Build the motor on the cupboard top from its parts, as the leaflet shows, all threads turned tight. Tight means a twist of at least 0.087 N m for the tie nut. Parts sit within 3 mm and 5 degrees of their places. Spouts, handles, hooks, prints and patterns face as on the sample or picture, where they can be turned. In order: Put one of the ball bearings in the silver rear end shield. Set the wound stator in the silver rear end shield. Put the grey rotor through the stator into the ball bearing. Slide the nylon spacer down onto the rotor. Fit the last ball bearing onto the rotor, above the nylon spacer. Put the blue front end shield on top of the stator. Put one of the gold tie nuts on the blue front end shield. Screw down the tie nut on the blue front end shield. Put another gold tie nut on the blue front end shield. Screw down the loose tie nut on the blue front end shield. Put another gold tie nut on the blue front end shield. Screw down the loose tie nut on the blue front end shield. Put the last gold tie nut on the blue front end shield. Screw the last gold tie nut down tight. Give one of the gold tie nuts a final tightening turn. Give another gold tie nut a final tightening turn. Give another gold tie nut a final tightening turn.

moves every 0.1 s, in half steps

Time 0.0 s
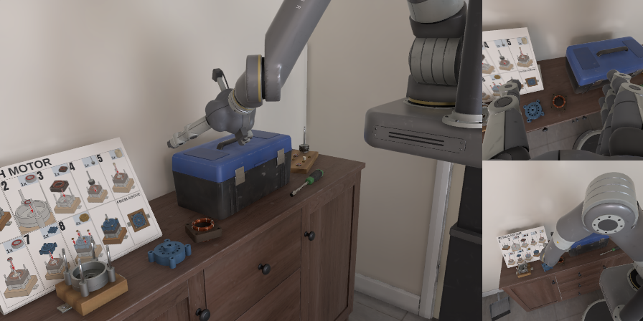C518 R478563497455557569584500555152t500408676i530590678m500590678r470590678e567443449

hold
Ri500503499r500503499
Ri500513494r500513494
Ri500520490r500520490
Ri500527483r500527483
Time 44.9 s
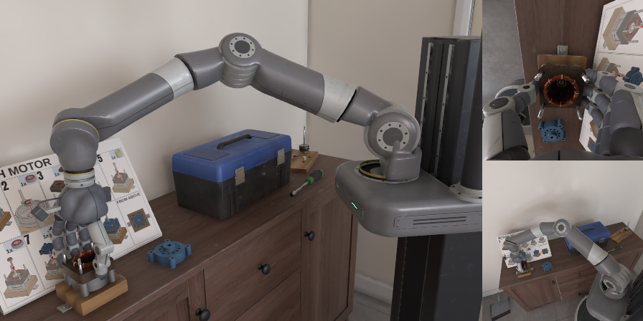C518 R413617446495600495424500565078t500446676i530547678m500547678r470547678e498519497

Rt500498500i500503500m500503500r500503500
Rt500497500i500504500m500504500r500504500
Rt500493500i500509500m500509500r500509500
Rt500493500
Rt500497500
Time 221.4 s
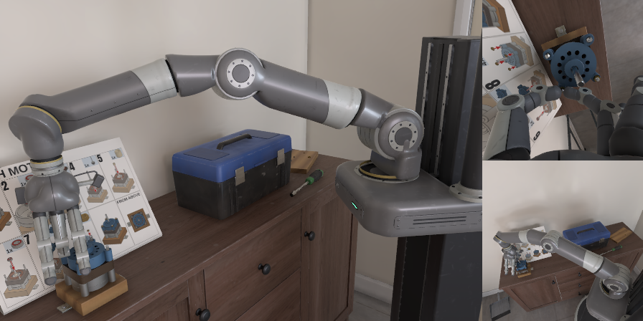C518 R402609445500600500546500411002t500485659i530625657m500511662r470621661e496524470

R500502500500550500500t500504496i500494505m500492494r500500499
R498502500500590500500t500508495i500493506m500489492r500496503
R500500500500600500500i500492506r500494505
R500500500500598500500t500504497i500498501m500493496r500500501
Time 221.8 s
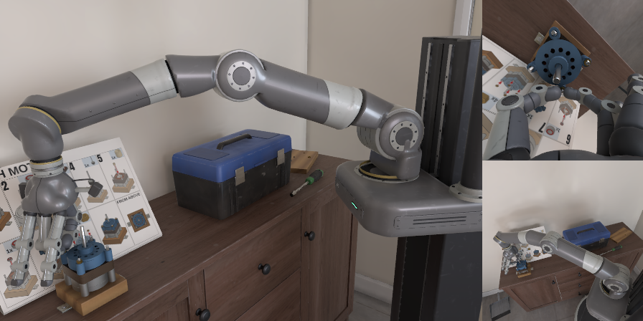C518 R401609444500600500481500402002t500486658i530617663m500511661r470613667e496524468

R500500500500598500500t500501500i500504497m500499500r500505496
R500500500500572500500t500498500m500501500r500506495
R500500500500496500500i500504497m500502500
R500500500500430500500t500498500
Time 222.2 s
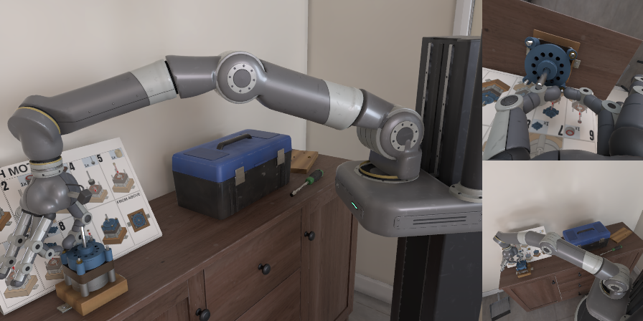C518 R401609444500600500459500409005t500484658i530622659m500512661r470616664e496524466

R500500502500406500500t500499500i500501499m500502500r500505496
R502500500500402500500t500503499i500503498m500496499r500509492
R502500500500402500500t500506499m500494499r500508493
R500498502500402500500
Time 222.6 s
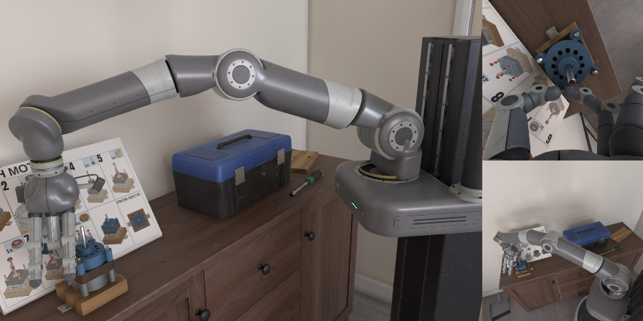C518 R402609445500600500533500406003t500485659i530624657m500512661r470622660e496524469

R500500500500454500500t500502499m500497498
R500502500500536500500t500503497i500497502m500492495r500499500
R500502500500586500500t500506495i500494505m500488492r500495504
R500500500500598500500i500491507r500492506
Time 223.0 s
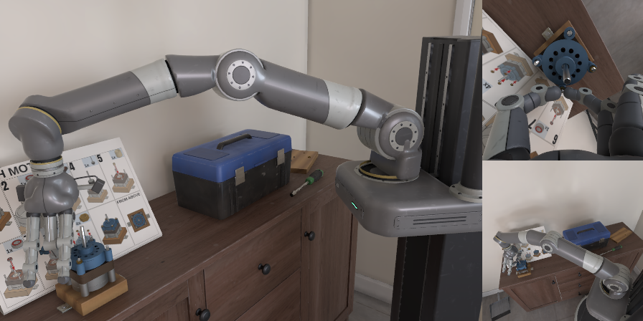C518 R402609444500600500504500400002t500486658i530617664m500511661r470616664e496524469

R500500500500598500500t500504497i500497502m500492495r500498502
R500500500500598500500t500501499i500505496m500498499r500505496
R500500500500584500500t500499500i500510492m500501500r500509493
R500500500498514500500t500498500m500502500
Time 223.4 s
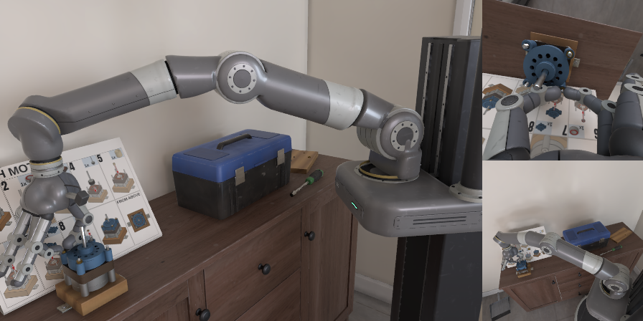C518 R401609444500600500445500417003t500485658i530616664m500512661r470617664e497524466

R500500500498438500500m500502500
R500498502500406500500
R500498500500402500500t500501500i500506494m500499500r500505495
R500500500500402500500t500506500i500507494m500494500r500506494
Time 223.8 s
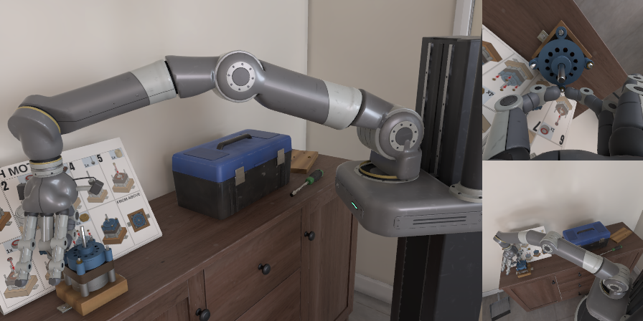C518 R401609444500600499511499401005t500484658i530618663m500513661r470619662e496524468

R500500502500402500500i500507494
R502500500500440500500t500501499m500498499
R500502500500520500500t500502497i500501499m500494496r500504496
R500502500500580500500t500505495i500496504m500490493r500501500
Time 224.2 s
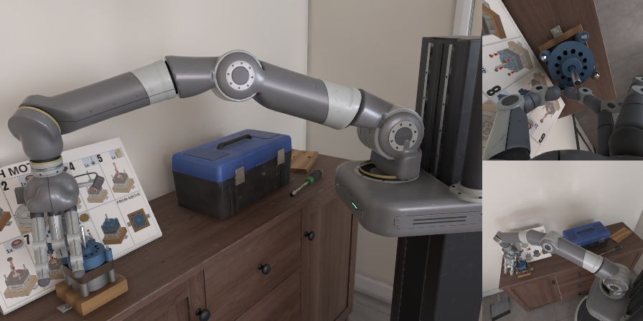C518 R402609445501600499527499404003t500485659i530623658m500511661r470619662e496525470

R500500500500598500500t500507495i500491507m500488492r500496503
R500500500500598500500t500506497i500495505m500491495
R500500500500598500500t500502499i500502498m500497499r500500501
R500500500500596500500t500499500i500508493m500501500r500503498
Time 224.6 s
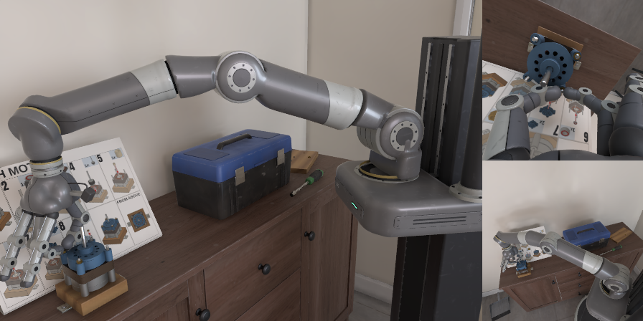C518 R401609444500600499453499412003t500485658i530618663m500511661r470617663e496524467

R500500500500564500500t500498500m500502500
R500500500500524500500t500498500
Rt500499500i500502499m500502500r500501499
Rr500503497
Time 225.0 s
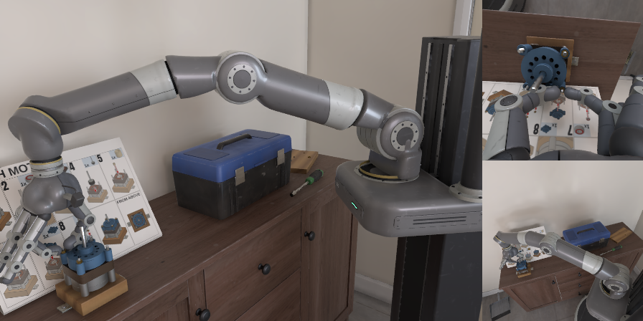C518 R401610444500600499436500423006t500484658i530624658m500513661r470618663e497524466

R500500502500496500500i500501499r500505496
R500500502500464500500r500505496
R500500500500424500500
R500498500500406500500i500503497r500504496
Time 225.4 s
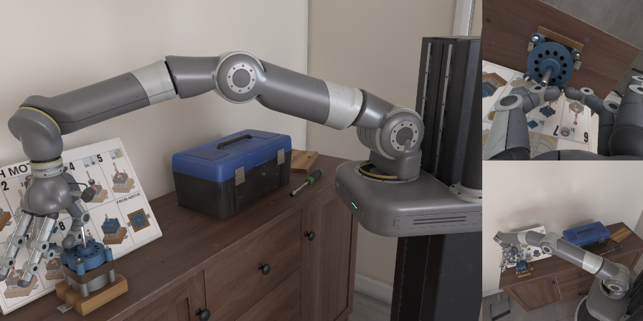C518 R401610445500600499470500405007t500484658i530622660m500514661r470622659e496524467

R502498500500404500500
R502500500500402500500t500505499i500503497m500494499r500502498
R500500500500402500500
R500500500500428500500t500505500e496504520
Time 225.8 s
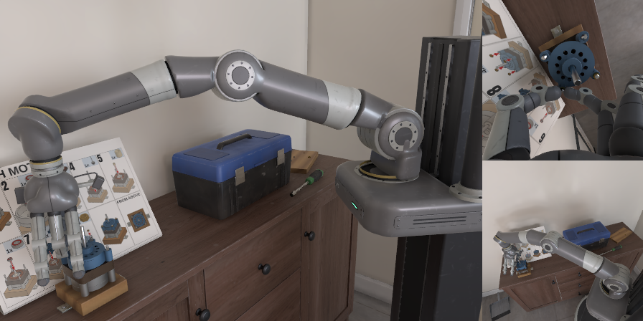C518 R402609445500600500542500409003t500486659i530621660m500512661r470625657e496525470

R500500500500504500500t500502498i500503497m500496497r500499501
R500500500500570500500t500504496i500499500m500493495r500494505
R500500500500596500500t500506495i500496503m500488492r500493506
R500500500500600500500t500506496i500496503m500490494
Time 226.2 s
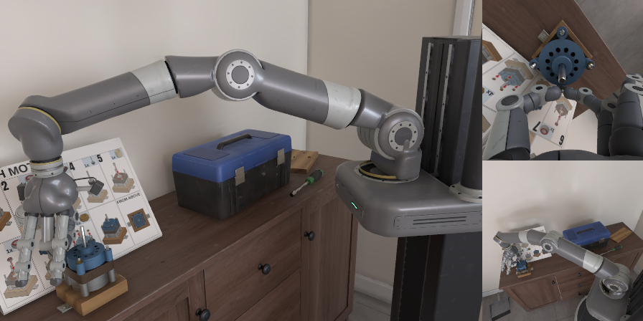C518 R401610445500600499493499400003t500486658i530615665m500512660r470619662e496524470

R500500500500598500500t500503499i500502499m500496498r500501499
R500500500500596500500t500500501i500507495m500501500r500505496
R500500500500544500500t500498500m500502500
R500500500500464500500
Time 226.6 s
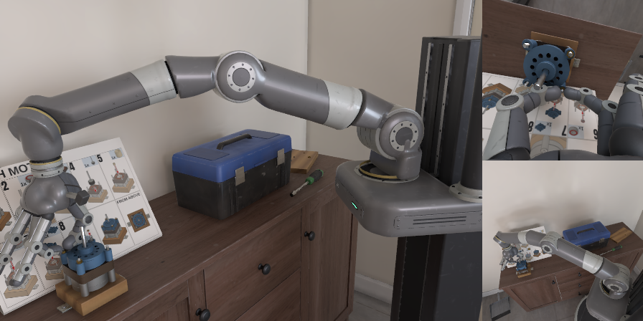C518 R401610444500600500451500413004t500485658i530618663m500513660r470623658e496524468

R500500500500416500500
R500498502500402500500i500503497m500501500
R502498500500400500500t500506500i500506494m500495500r500501499
R502500500500402500500
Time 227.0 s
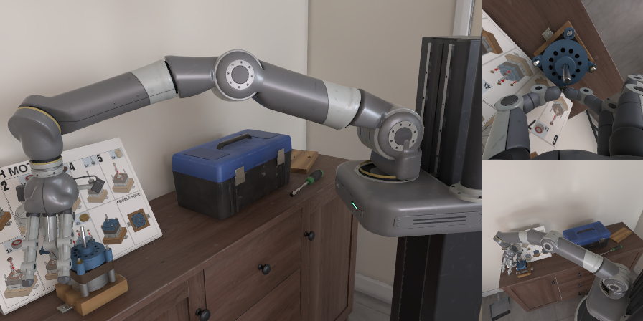C518 R402609445500600500523500403003t500485659i530618663m500512661r470624658e496525470

R500500500500416500500t500502500m500495500
R500502500500486500500t500502498i500506495m500496497
R500502498500562500500t500504496i500503497m500492494r500497503e504498484
R498502500500594500500t500507495i500498502m500489493r500493506
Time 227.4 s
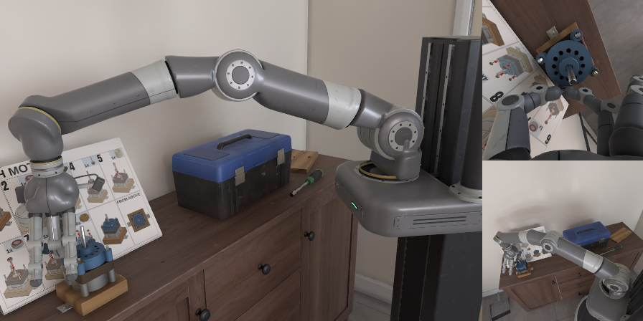C518 R402609445500600500516500401002t500486659i530621660m500511661r470623658e496525470

R498500500500600500500i500493506
R498500500500598500500t500504498i500498502m500494497r500499501
R498500500500598500500t500500501i500503498m500501500r500505496
R500500500500560500500t500498500m500502500
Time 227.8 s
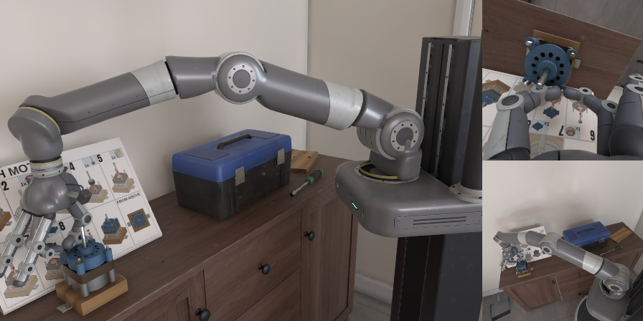C518 R401609444500600500446500416003t500485659i530618663m500511661r470622659e496525467

R500500500500480500500
R500500500500420500500t500498500m500502500
R500500502500402500500t500499500i500503497
R502500502500402500500t500505499i500506495m500495499r500502498
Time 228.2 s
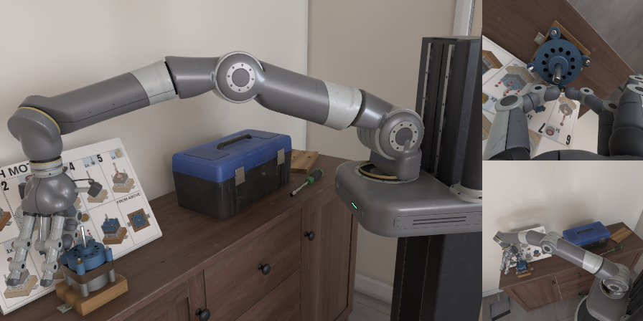C518 R401610445500600500500500400006t500484659i530619662m500513661r470623659e496525468

R502500500500402500500t500506499
R500500500500408500500t500506499m500495500
R500500500500470500500t500502498i500503497m500496498
R500502498500550500500t500504496i500498501m500492494r500499501
